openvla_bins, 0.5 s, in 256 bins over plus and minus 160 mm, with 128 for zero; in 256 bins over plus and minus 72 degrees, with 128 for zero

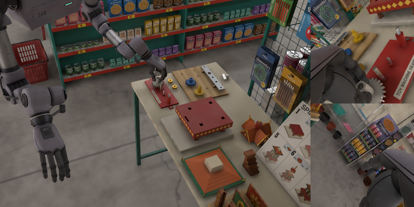R -310 197 965, -6 92 39, 62 34 -71, 96, tips 15 -12 123, 26 105 124, 5 106 125, -16 106 122, -40 102 103. L 14 -128 1643, 1 78 63, -99 -8 11, 12, tips 15 -32 124, 21 -59 126, 5 -59 125, -12 -43 56, -28 -40 51. Base. Camera 1065, 1 -74 -67

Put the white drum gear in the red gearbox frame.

128 128 128 128 128 128 255 128 128 128 128 128 128 128 128 128 128 128 128 128 128 128 128 136 135 128 128 128 0 128 128 128 128 128 128 128 128 128 128 128 128 128 128 128 128 128 128
